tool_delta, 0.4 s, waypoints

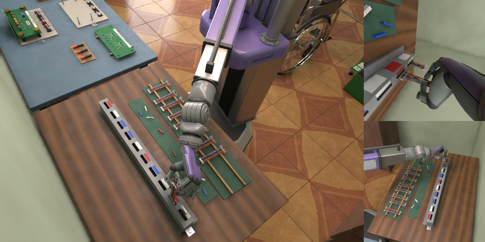R 19 671 235, -68 49 -55, 64 2 -77, 0, tips 18 34 104, 19 62 104, 7 34 81, -8 30 73, -18 32 66. Base. Camera 1593, 6 81 58, 100 -7 0

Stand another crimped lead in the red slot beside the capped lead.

R510500505500510498500t500500501i500499499m500500500r500500500l501500500 B500500500
